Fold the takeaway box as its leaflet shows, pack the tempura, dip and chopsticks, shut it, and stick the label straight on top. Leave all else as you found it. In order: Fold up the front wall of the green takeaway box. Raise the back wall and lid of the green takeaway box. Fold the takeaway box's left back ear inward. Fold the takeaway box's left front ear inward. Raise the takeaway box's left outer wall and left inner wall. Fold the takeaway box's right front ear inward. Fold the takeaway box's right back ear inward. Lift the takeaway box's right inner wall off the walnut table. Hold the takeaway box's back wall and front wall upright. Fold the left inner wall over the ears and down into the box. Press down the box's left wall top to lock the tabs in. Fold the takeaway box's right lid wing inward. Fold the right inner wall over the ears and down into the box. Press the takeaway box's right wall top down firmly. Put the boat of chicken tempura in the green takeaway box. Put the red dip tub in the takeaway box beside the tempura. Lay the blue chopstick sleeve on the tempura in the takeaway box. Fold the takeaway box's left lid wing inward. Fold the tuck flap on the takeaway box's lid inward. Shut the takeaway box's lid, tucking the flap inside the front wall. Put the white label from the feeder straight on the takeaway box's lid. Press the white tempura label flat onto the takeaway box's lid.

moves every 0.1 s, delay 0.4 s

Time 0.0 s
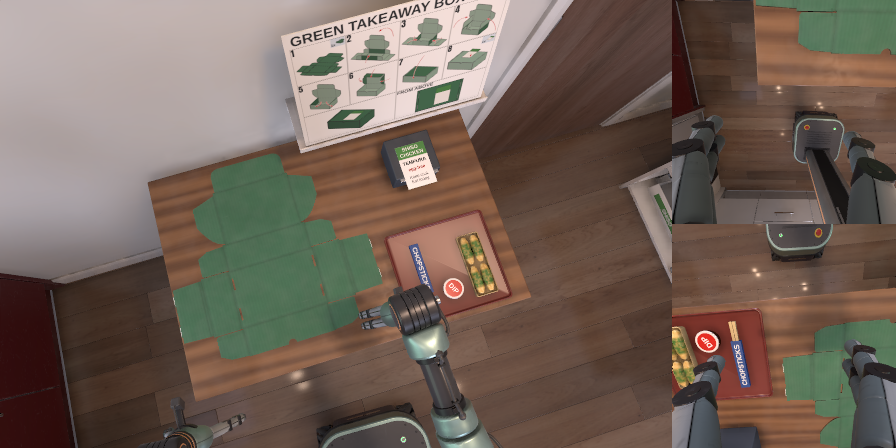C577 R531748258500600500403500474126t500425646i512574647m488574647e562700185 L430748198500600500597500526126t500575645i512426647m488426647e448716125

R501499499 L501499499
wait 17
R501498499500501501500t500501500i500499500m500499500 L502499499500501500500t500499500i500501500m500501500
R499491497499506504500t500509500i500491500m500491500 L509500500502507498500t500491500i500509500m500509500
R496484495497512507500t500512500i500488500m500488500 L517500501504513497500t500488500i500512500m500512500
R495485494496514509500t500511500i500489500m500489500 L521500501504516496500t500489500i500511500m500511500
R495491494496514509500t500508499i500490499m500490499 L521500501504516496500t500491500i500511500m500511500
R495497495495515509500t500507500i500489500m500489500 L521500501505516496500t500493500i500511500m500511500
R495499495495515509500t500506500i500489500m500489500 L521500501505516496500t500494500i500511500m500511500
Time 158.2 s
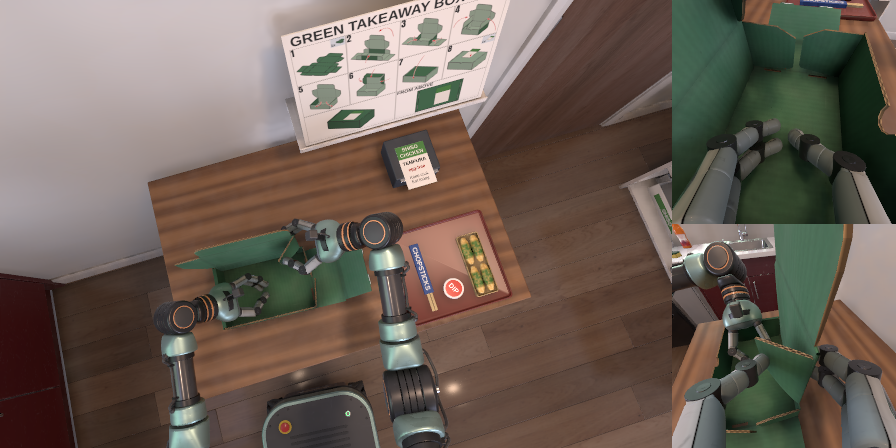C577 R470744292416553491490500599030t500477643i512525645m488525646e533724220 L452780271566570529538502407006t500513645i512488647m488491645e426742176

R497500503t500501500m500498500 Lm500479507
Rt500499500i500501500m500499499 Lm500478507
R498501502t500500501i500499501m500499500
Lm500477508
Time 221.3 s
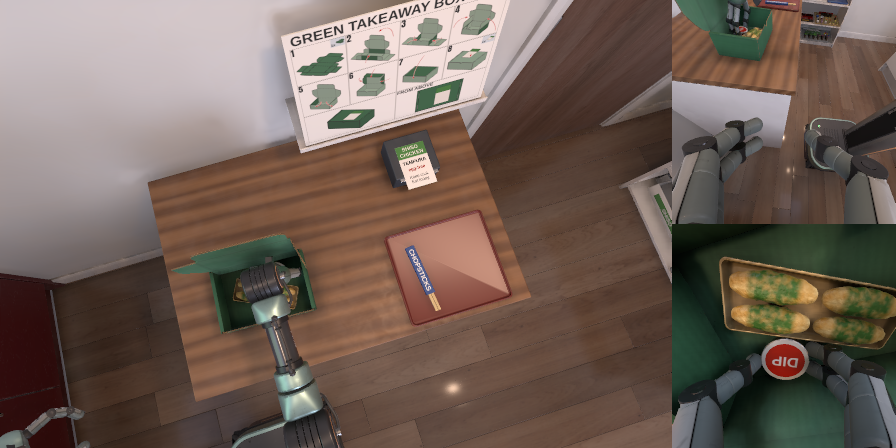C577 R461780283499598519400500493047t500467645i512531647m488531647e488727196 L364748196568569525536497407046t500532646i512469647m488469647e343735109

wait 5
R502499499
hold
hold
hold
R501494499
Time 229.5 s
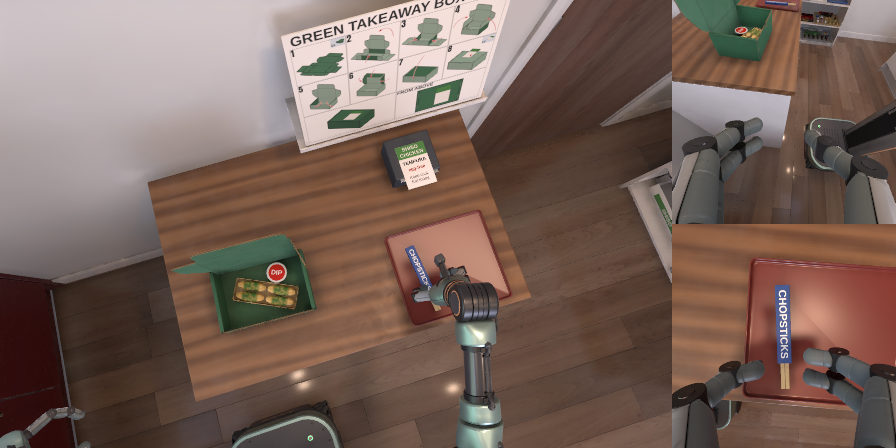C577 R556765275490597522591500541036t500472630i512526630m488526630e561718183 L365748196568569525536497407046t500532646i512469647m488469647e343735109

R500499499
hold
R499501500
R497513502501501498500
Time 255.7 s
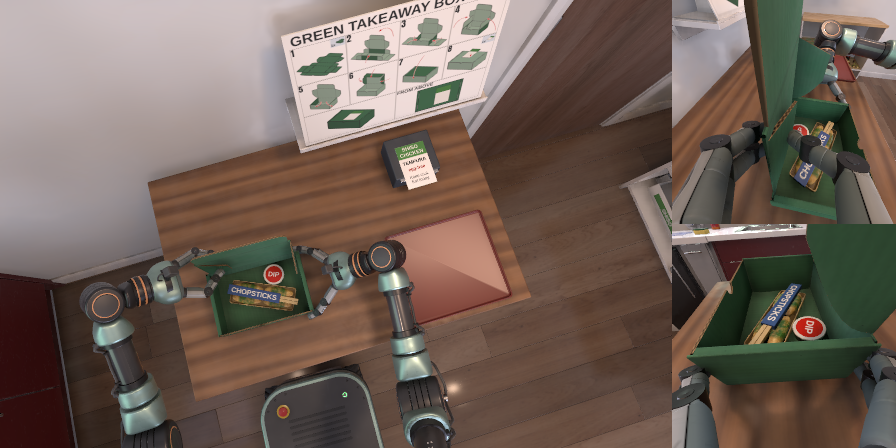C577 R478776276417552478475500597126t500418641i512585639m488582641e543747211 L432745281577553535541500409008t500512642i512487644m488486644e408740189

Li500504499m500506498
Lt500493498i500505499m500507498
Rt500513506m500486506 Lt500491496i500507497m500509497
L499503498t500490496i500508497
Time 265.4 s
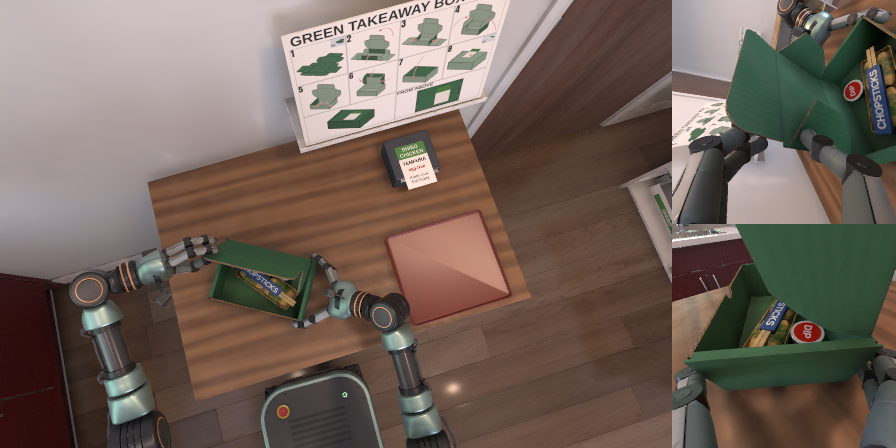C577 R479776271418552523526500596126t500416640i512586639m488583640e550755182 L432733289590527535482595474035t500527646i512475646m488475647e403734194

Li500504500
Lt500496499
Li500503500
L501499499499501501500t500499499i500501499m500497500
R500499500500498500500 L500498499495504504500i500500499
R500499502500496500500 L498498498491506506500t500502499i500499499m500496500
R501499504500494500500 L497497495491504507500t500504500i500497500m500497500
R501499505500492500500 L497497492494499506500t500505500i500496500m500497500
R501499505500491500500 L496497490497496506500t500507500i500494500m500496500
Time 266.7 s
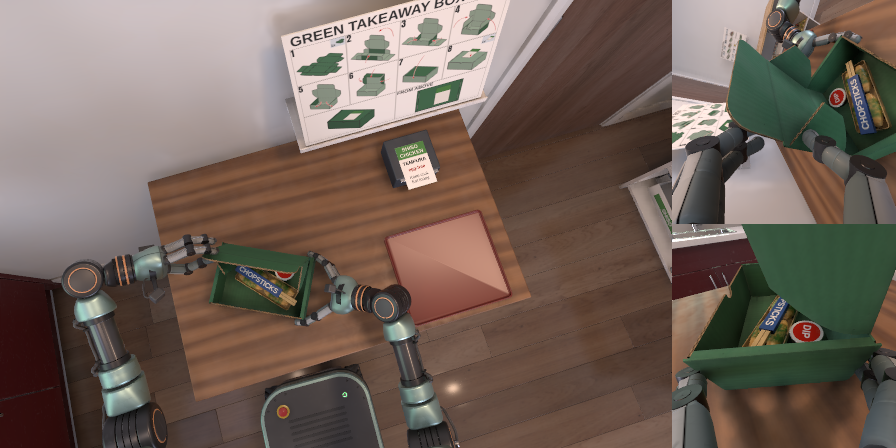C577 R479776273416552515518500598126t500417640i512584639m488582641e550754187 L431732287588539527471589464042t500530645i512472646m488470647e402730198

R499499506500489500500 L496499486493497504500t500503500i500492500m500495500
R499499505500490499500 L496501485490497501500t500504500m500495500
R499499505500491499500 L497501485488496498500t500504500i500498500m500495500
R498499505501491500500 L499501485489496495500t500505500i500499500m500495500
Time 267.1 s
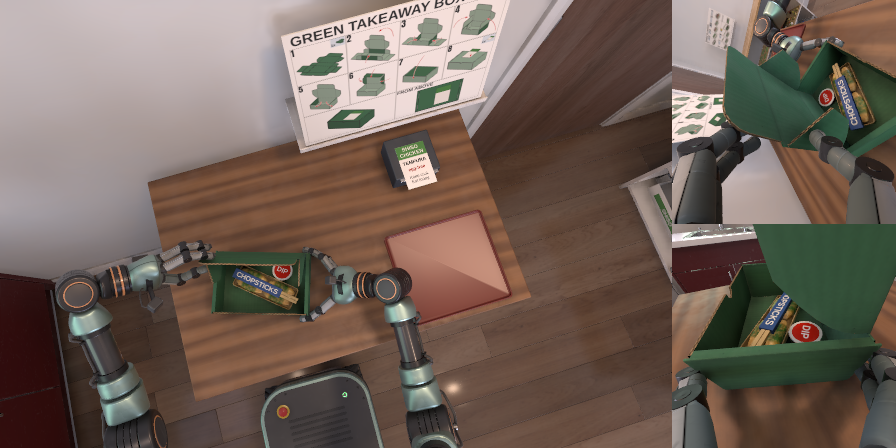C577 R479776275414551502503500600126t500417640i512584639m488582641e549752197 L428732283582548530466584458056t500538646i512464646m488466647e402733194

R498499504501492500500 L500501486493496493500t500504500i500499500m500495500
R498499503500494500500 L501499490498497492500t500505500i500497500m500495500
R499499501500496500500 L502498493502498492500
R500499500 L502497496503499495500i500497500
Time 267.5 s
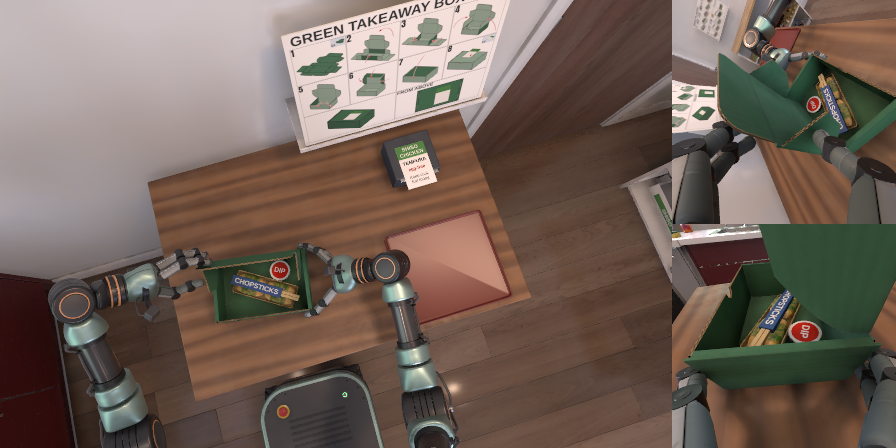C577 R479776278415552489488500599126t500418640i512585639m488582641e546749206 L426733277579554528467576445066t500541646i512456646m488460647e401735192

Li500499500
hold
L500499499i500501500
hold
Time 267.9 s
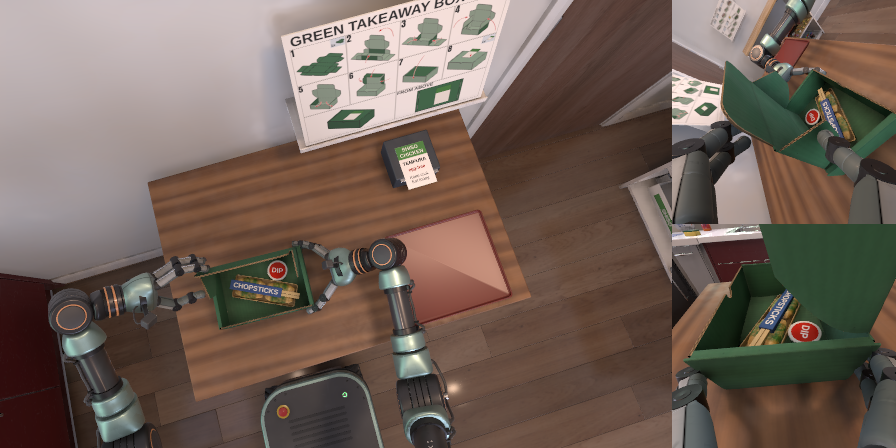C577 R478776279416551481478500598126t500417640i512585639m488582642e543746212 L426733273584547529478576439075t500546646i512454646m488455647e398738186

hold
hold
L501500500
hold
Ri500492504m500483506
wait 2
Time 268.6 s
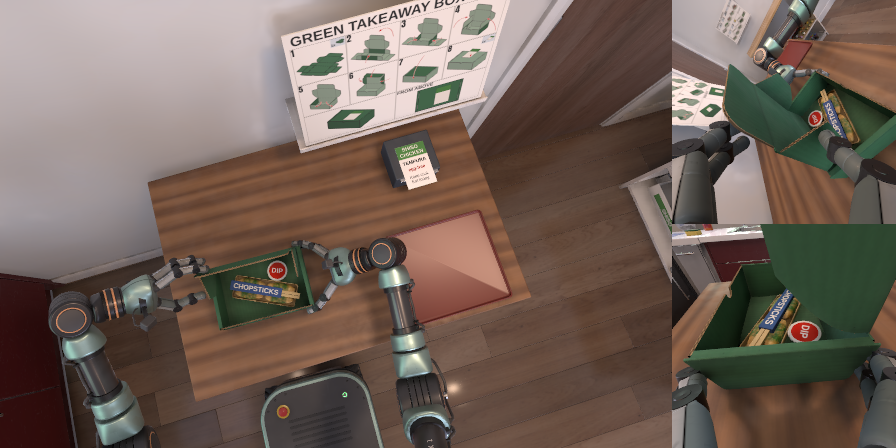C577 R478776280416551481478500598126t500417640i512585639m488582642e543746212 L427732273584545530480577440077t500547646i512453646m488454647e398738186

L502497498505499496500
L503496497510497493500m500501500
L504498496512496492500t500499500i500501500
L505499496513496491500t500500499
L506500496514497492500t500493500i500506500m500505500
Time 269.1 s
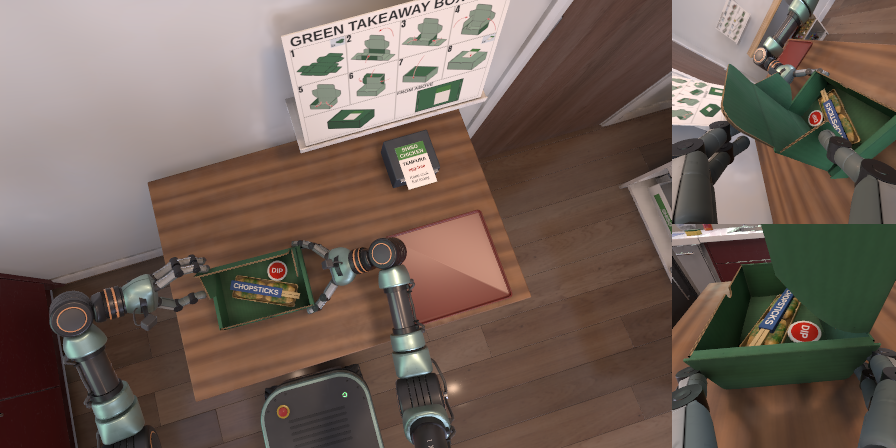C577 R478776280416551481478500598126t500417640i512585639m488582642e543746212 L427732273585544530480578441077t500547646i512453646m488454647e398738186

L506500495516498494500t500487499i500511500m500510500
L505501494517499496500t500482498i500514499m500513499
R500499499 L505502493517499497500t500487498i500510499m500509499
L505503493518500499500t500489499i500512499m500509499
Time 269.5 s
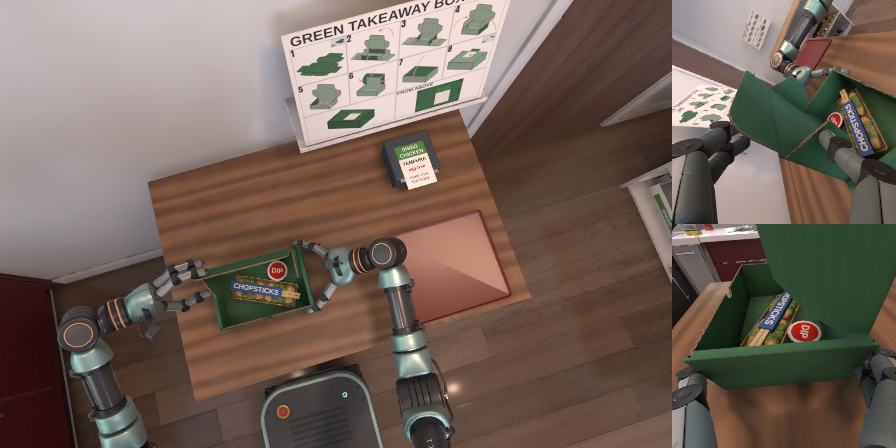C577 R478776280416551481478500598126t500417640i512585639m488582642e543746212 L429732272587527541494589455077t500548645i512453646m488455647e398743177

L504503493519501500500
L504504493519501501500t500498500i500506500m500502500
L504505493518501503500t500504501i500501500m500496501
L504505492517501504500t500511501i500496500m500490501
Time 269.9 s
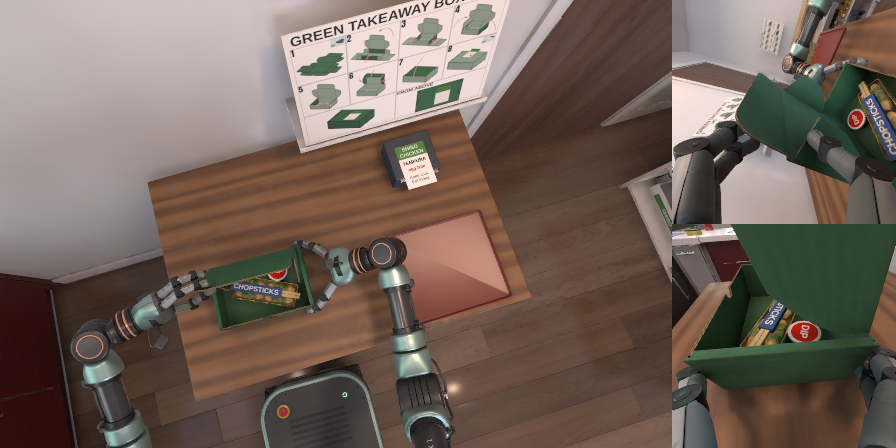C577 R478776280416551481478500598126t500417640i512585639m488582642e543746212 L431732270587511547499598479052t500533644i512462646m488466646e400747169

Rm500482507 L504506492518502505500t500508501i500499500m500494501
L504506493517502505500t500508501i500498500m500495500
L504506493515501505500i500501501m500499500
L503506494513501504500
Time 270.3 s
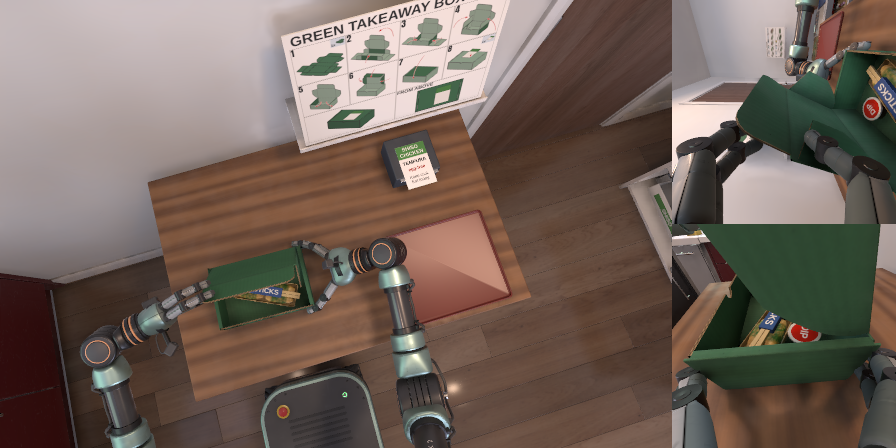C577 R478776280416551481478500598126t500417640i512585639m488582641e543746212 L432734267588500548497600506049t500532644i512464646m488468646e401749165

L503505495512501504500
L502502497507500503500i500503500
L501500499
Lt500502500i500504499
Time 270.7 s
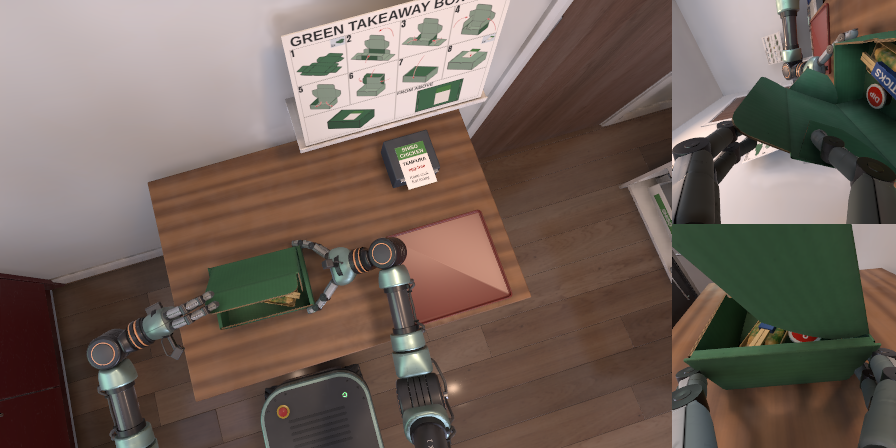C577 R478776280416551481478500598126t500418640i512585639m488582641e543746212 L433736264589495545491595529061t500539645i512461647m488462647e403750162

Lt500498500i500503500m500502500
L501500500502500501500t500496500i500504500m500504500
L501501497506500502500t500497500i500503500m500503500
L501502493510500503500t500499500i500502500m500499500
Rt500513506i500493503m500480507 L501503493514500504500t500501500
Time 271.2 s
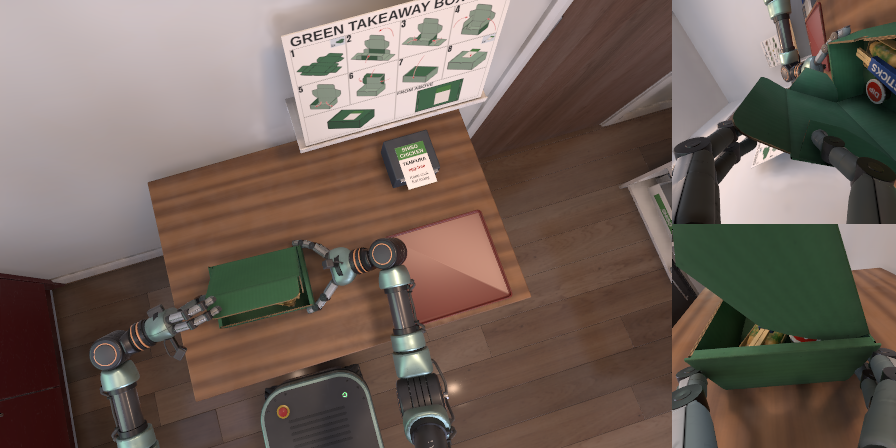C577 R478776280416552482479500598126t500418640i512585639m488582641e543746212 L434737263589494544489593536061t500539646i512461647m488462647e403751161

L501503494516501505500t500499500i500503500m500499500
L501504496516501506500i500503500
L501504498516501506500i500501500
L501503499516501506500t500494499i500505499m500505499
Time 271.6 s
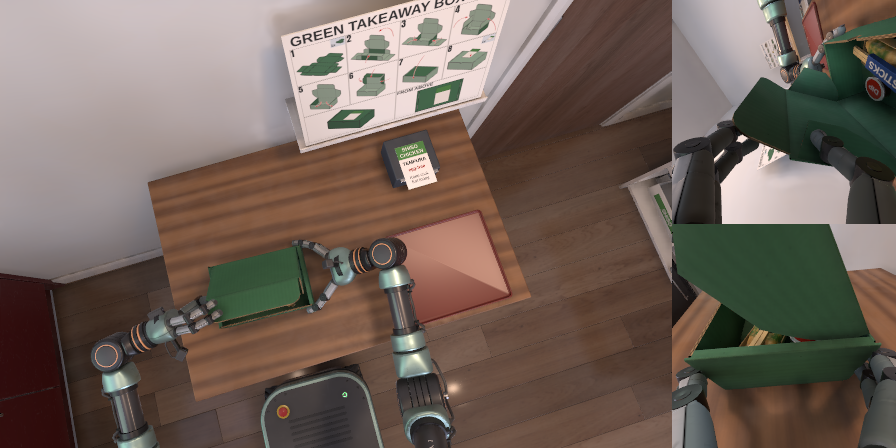C577 R478776280416551482479500598126t500418640i512585639m488582641e543746212 L434739262590492543486589544059t500538646i512461647m488464647e403751160

L501503499515501506500t500488498i500509499m500510499
L500502500513501506500t500484497i500513498m500513498
L500501501511501505500t500486497
L500500501507500504500t500489498i500514498m500509499
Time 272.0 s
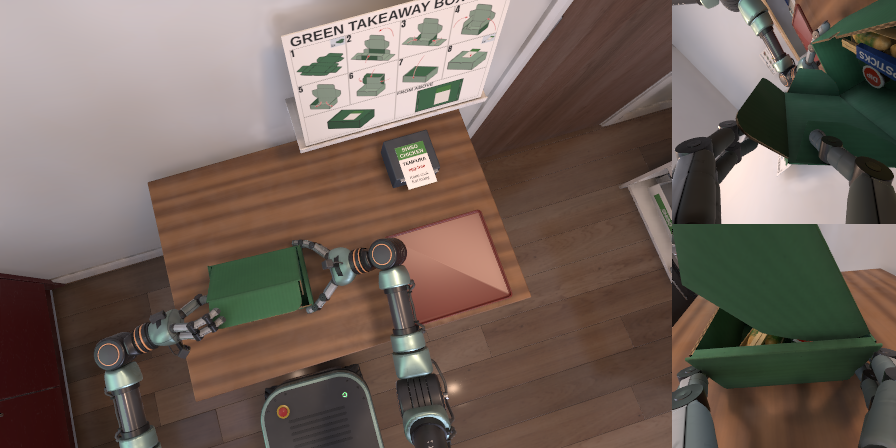C577 R478776280416551482479500598126t500418640i512585639m488583641e543746212 L434741260591490540482576562057t500537645i512462647m488464647e404751160

L501500500503500502500t500496500i500511499m500504500
Lt500500501i500509499m500501501
Lt500504502i500506500m500498501
Rt500512505i500492504m500478508 L500501500501500501500m500497501
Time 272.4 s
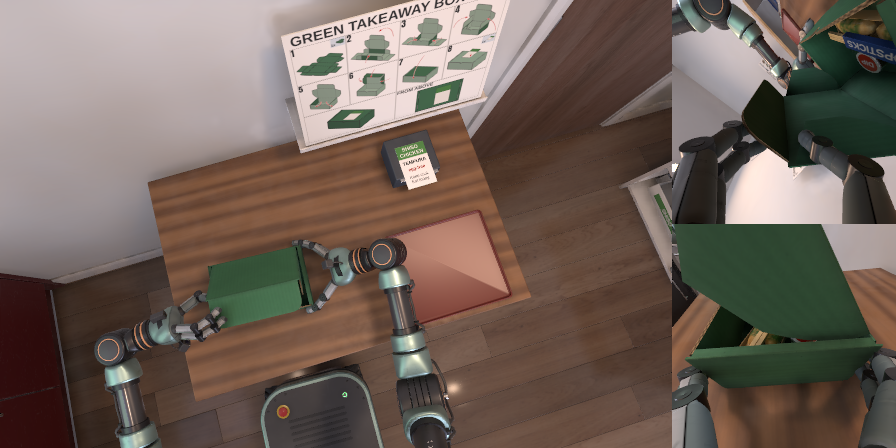C577 R478776280416552482479500598126t500418640i512585639m488583641e543746212 L434742260592490537478564574034t500523643i512467646m488476645e404751162

L500502501506501503500t500506502i500504500m500497501
L499504503510502505500t500507502m500496501
L499504504511501506500t500508502i500503500m500495501
L499503505509500506500i500505500m500497501
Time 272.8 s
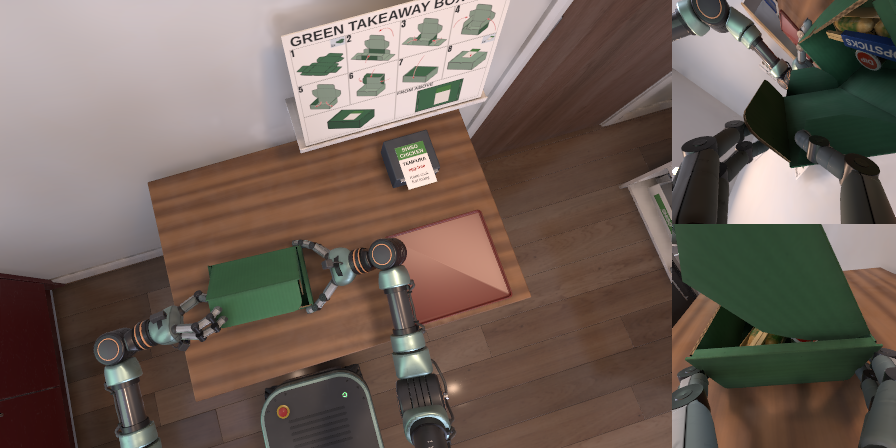C577 R478776280416552482479500598126t500418640i512585639m488583641e543746212 L434742260593490536477562575031t500521643i512468647m488478646e404750163

L499502506507500505500t500509502i500505499m500499500
L499502506506500505500t500504501i500502499
L499501507503500504500t500505502i500507499m500502500
L498500508501500503500t500502501i500502499m500503500
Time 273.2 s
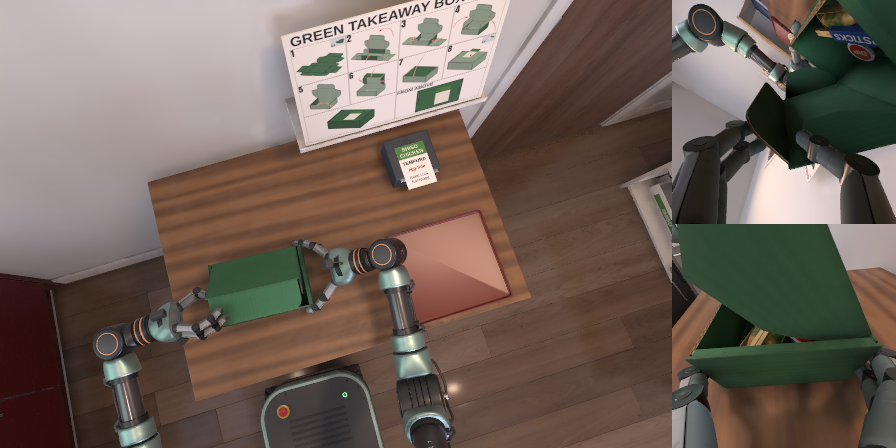C577 R478776280416552482479500598126t500418640i512585639m488583641e543746212 L434743261594492533475550583034t500522644i512469647m488473647e403750166

L498499508500500502500t500497500i500506499m500505499
L499499509499500502500t500490497i500510498m500509498
L499499509496499501500t500487495i500514496m500511496
L498499508495499500500m500509497
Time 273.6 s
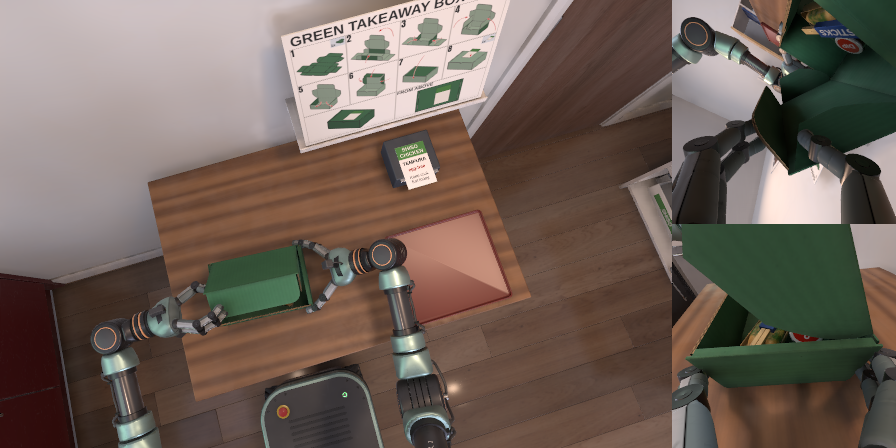C577 R478776280416552482480500598126t500418640i512585639m488583641e543747212 L433744264594495533473544586035t500524645i512470647m488473647e403748169

Rt500511505m500477508 L498498507495499500500t500491497i500515497m500509498
L498498507495499501500
L498499506498500502500t500496500i500511498m500507499
L498501504502500504500t500499501
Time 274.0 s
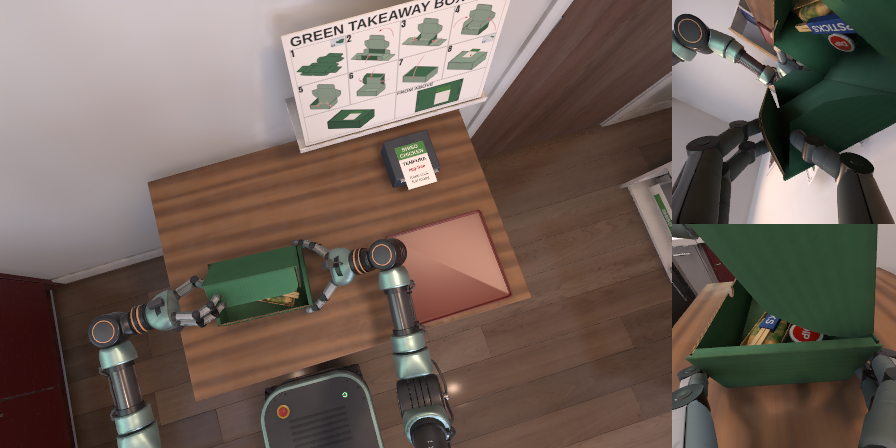C577 R478776280416551482480500598126t500418640i512585639m488583641e543747212 L432743268594498534471546584018t500513641i512474646m488482644e402747172

L499501502503500503500t500502503i500505499m500503500
Lt500505504i500503500m500502501
Lt500507504i500501500m500500501
Lt500507503i500500501m500499501
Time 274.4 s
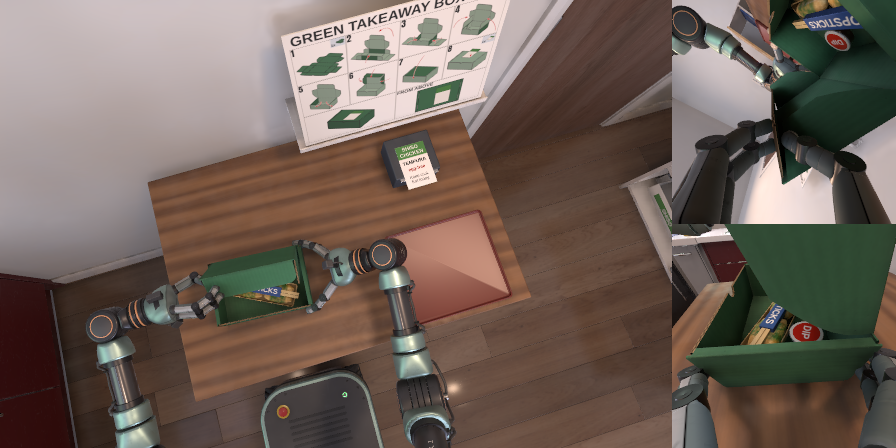C577 R478776280416552482480500598126t500418640i512585639m488582641e543747212 L432743271594500534470549582004t500506639i512482645m488486644e402746175

Lt500506502m500498500
Lt500506502i500499500
hold
Lm500498501
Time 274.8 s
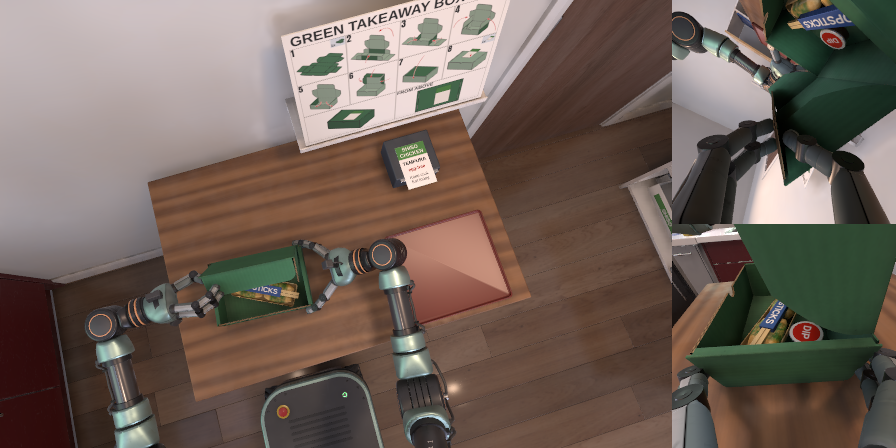C577 R478776280416552482479500598126t500418640i512585639m488582641e543747212 L432743271594501534469546583007t500508642i512482646m488486646e402745176

Rt500510504i500491504m500477508 Lt500504502
Li500502500
Li500502500
Lt500503501
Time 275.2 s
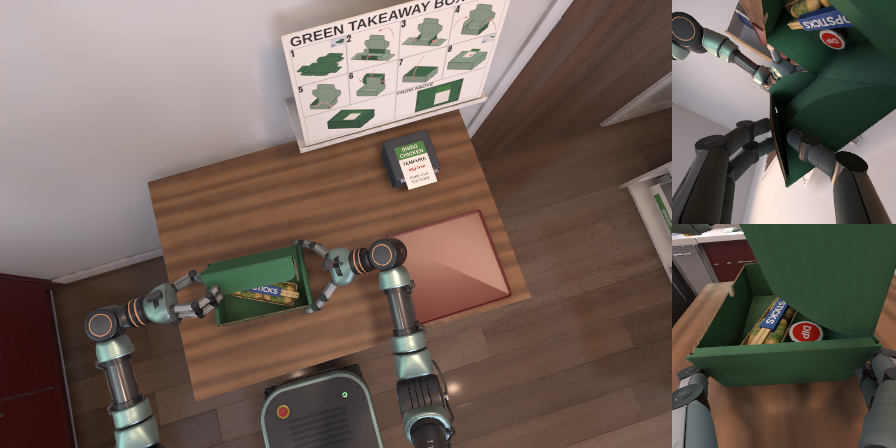C577 R478776280416552482479500598126t500418640i512585639m488582641e543747212 L432743271594501534469546583013t500512643i512479647m488484646e402745176

L500499498497499499500t500503501
L500495495488498496500t500505501i500502500m500498500
L500493492481497492500t500507501i500501500m500497500
L500494491479496490500t500507500m500496500
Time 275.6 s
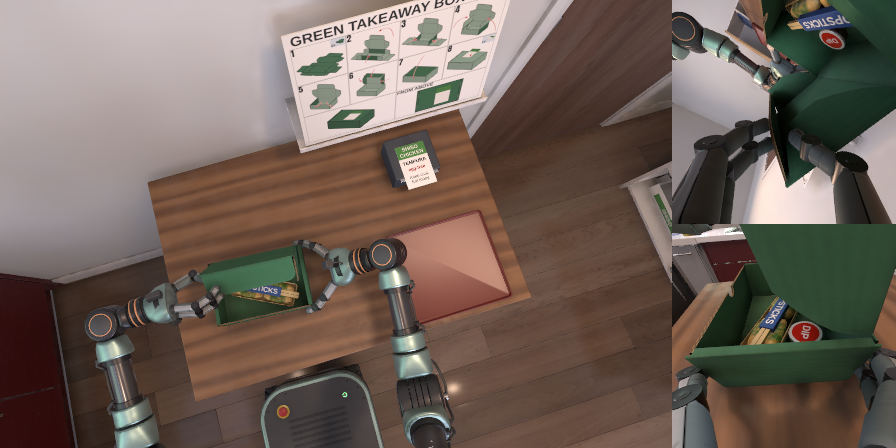C577 R478776280416552482480500598126t500417640i512584639m488582642e543747212 L432743271594501534469546583016t500514644i512478647m488483647e402745176

L500496491480496491500t500508500i500499499m500495500
L499497491480494493500t500507500
L498497491481493495500t500509501i500498499m500495500
Ri500494503 L497496491483492498500t500508501i500499499m500496500
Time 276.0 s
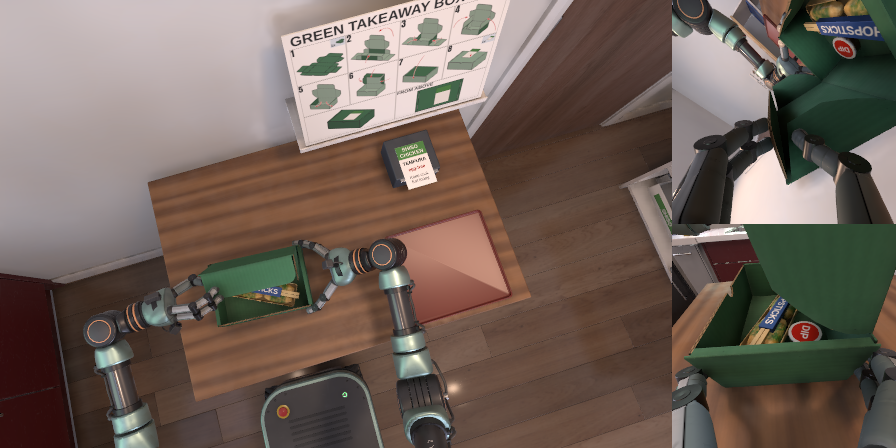C577 R478776280416552482479500598126t500417640i512584639m488582642e543747212 L431741269593501537471564571022t500518645i512477647m488481647e402747173

L497497492486492500500t500509500i500496499m500494500
L496497494487492502500t500507500
L495496495488493503500t500505500i500495499m500494500
L494495496491494505500t500501500i500496499
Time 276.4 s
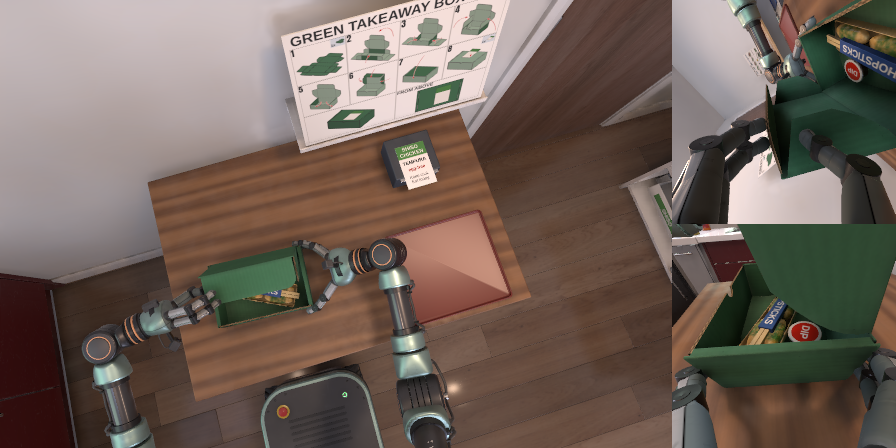C577 R478776280416551482479500598126t500417640i512583639m488581642e543747212 L431740266589504545473584546035t500527645i512474647m488476647e401749165

L494495497493496505500t500502500i500494499m500494500
L493495497495497503500t500501500m500496500
L490494498496499500500t500505500i500492500m500493500
L484493497495500497500t500506500i500495501m500493500
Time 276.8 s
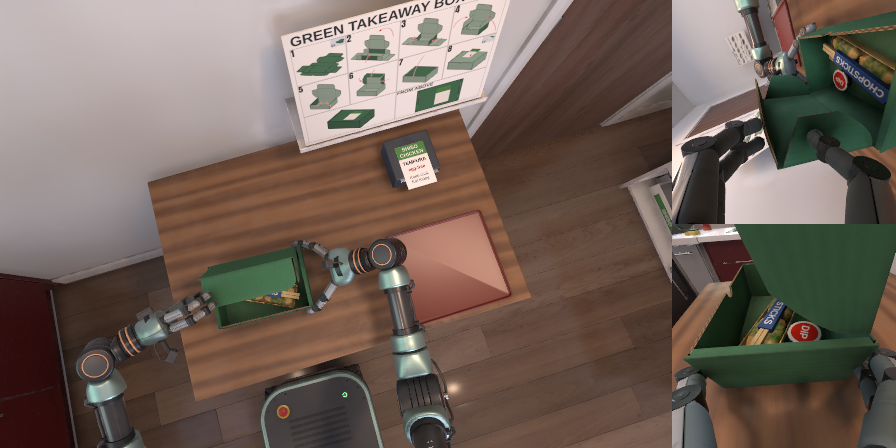C577 R478776280416552482479500598126t500416639i512583639m488581642e543746212 L428739264583517553465590526048t500535646i512468646m488470647e398750159

Rt500513506i500496503m500480507 L480492498493501493500i500497501
L481494501489503485500i500500501
L484496505484504479500
L487498506480504477500i500501500
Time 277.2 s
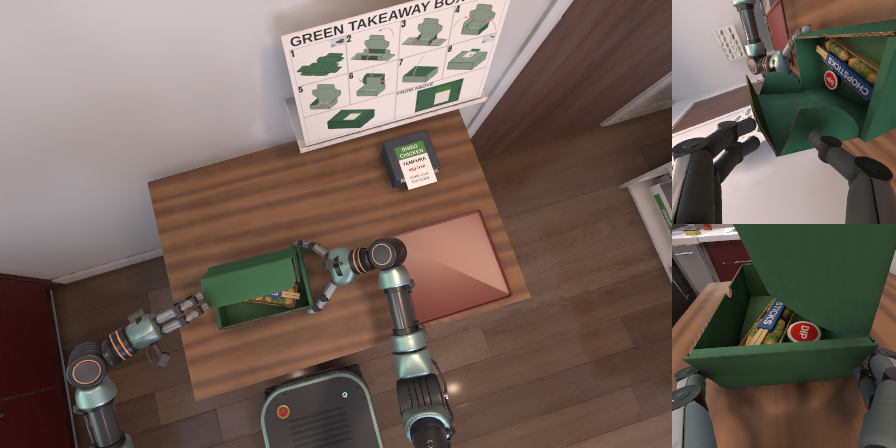C577 R478776280416551482478500598126t500416639i512583640m488581642e543746212 L424737264581524554462591517057t500537646i512461646m488464647e394748158

L490498506477503478500
L494498504474501484500
L497497503471499489500
L499497502468498492500
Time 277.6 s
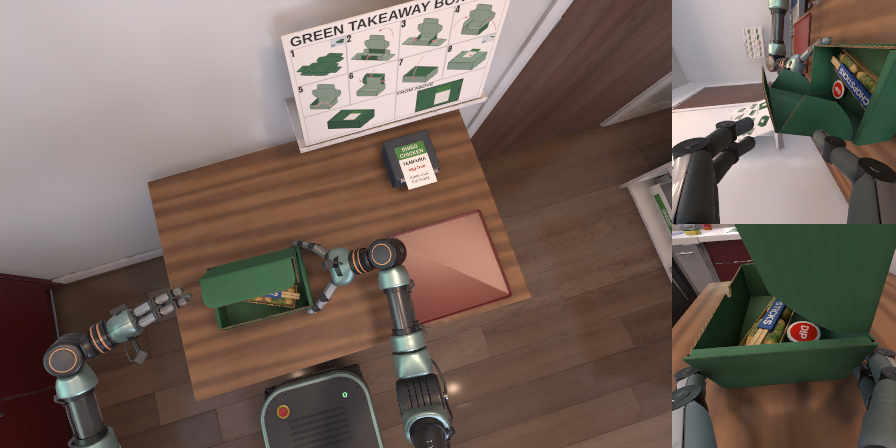C577 R478776279416552481478500598126t500416639i512584640m488580642e543746212 L416735265587514547485599499064t500541645i512460647m488460647e388744162

L500497501466499494500
L501497501464499494500
L500498501463498494500
L500498501463498494500
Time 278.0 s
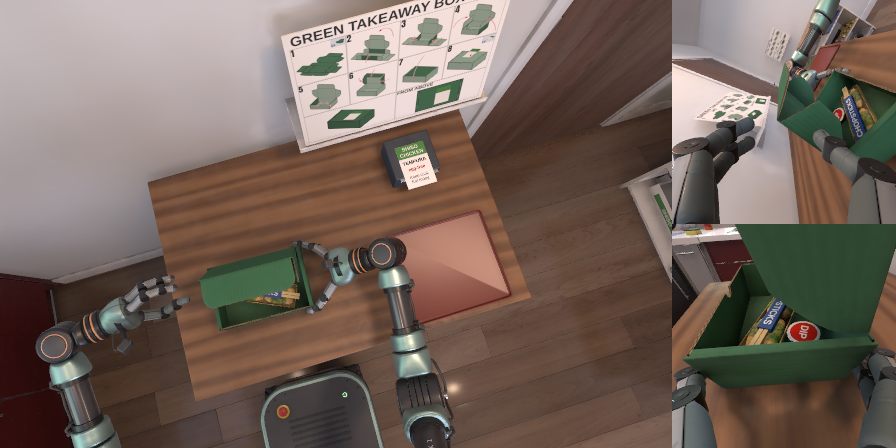C577 R478776280416551481478500598126t500416639i512584640m488580642e543746212 L414734267590511542507591460064t500541645i512460647m488460647e387742168

Rt500514506i500496501 L500498502463499494500
L500498502462499494500
L500498501463499494500
L500498501463498495500
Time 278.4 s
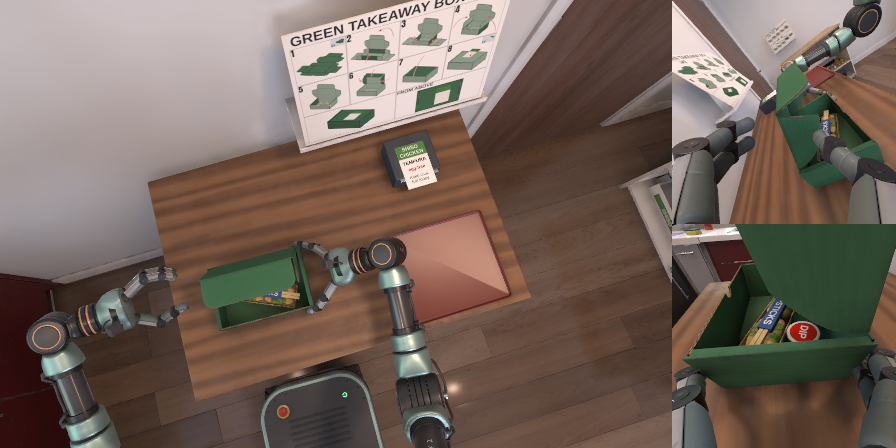C577 R478776280416551481478500598126t500416639i512584640m488580642e543746212 L414734267591524534516556419064t500541645i512460647m488460647e387739174

L500498501465498495500
L500498502466499495500
L501498501472499495500
L501498500484499498500
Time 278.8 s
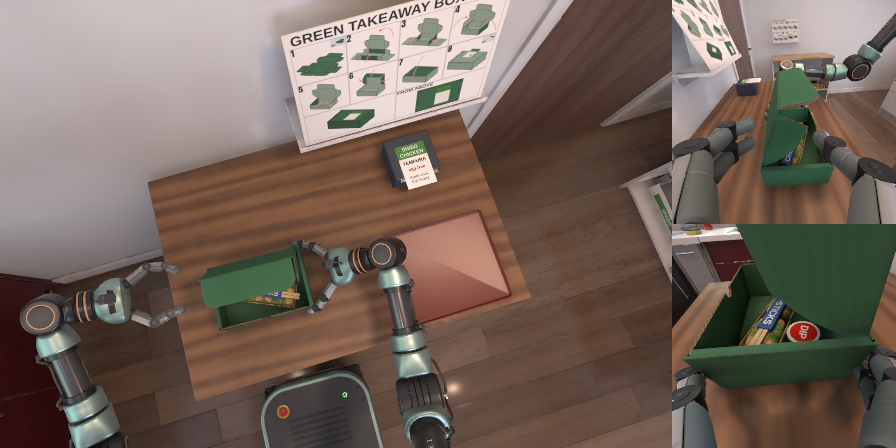C577 R478776280416552481478500598126t500416639i512583640m488581642e543746212 L413734268593530520520503402064t500541645i512460647m488460647e388734183

hold
hold
L509498500496498498500t500501500i500499500m500499500
L517498502493496495500
